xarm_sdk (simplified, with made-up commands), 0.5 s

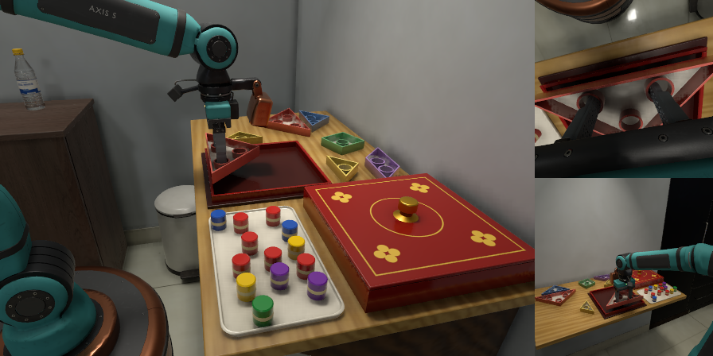R 460 137 64, 0 0 -100, -12 99 0, 69. Camera 499 -579 366, 8 88 -46, 100 -10 0
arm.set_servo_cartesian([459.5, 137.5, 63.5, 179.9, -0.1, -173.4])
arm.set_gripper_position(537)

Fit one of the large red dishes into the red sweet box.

arm.set_servo_cartesian([461.4, 134.3, 61.0, 180.1, -0.1, -173.3])
arm.set_gripper_position(487)
